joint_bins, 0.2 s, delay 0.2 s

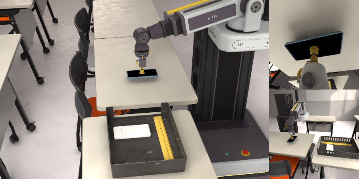R joints 81 78 20 23 0 -78 -81, 130 -505 750, 0 0 -100, 0 100 0, 0. Torso joints 556. Camera 1732 -702 1627, -85 8 -51, 11 99 -2

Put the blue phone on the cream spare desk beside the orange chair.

128 126 129 129 128 130 128 255 128
